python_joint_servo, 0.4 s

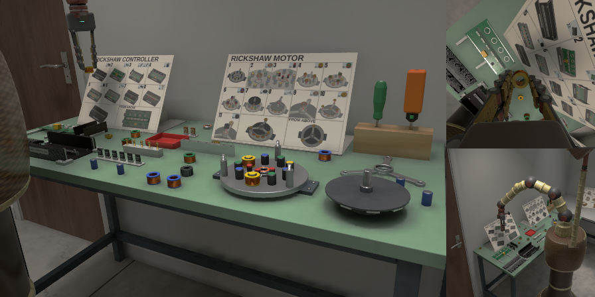R joints 20 30 31 76 0 42 -44, 642 -218 251, 1 0 -100, 40 -92 0, 32. Torso joints 408. Base. Camera -817 -547 361, 94 -11 -32, -13 -99 -5
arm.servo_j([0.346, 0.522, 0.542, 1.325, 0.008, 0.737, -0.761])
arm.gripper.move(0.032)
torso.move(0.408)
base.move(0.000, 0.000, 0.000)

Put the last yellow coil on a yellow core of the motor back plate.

arm.servo_j([0.492, 0.434, 0.601, 1.444, 0.000, 0.657, -0.803])
arm.gripper.move(0.024)
